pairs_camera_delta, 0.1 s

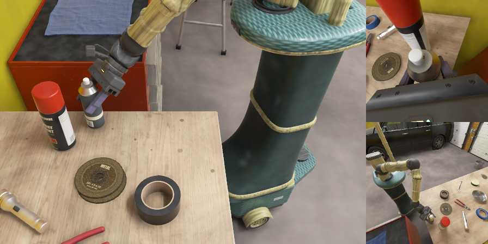R -276 -54 950, -64 76 14, -58 -59 56, 52. Camera 749, 2 -69 -72

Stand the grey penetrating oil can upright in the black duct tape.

position x=+0 y=-2 z=-2 grip=-11
